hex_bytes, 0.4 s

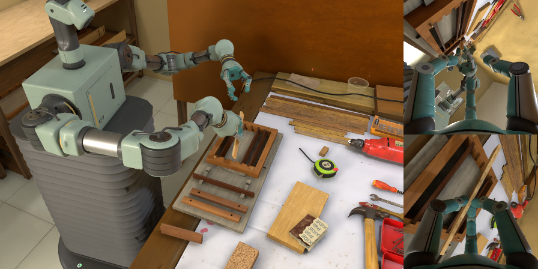R 128 806 953, 49 75 45, 87 -44 -21, 3, tips 0 -13 146, 6 5 144, -6 5 144. L 138 750 1134, 19 28 -94, 95 -28 11, 52, tips 0 34 147, 29 -17 147, -29 -17 146. Base. Camera 911, 0 65 76, 100 1 0

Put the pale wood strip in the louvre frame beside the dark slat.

8497D48FB6B656C908FFF8008008008008008008008008007B48E26626ACA715E3A36800800800800800800800800800800800800
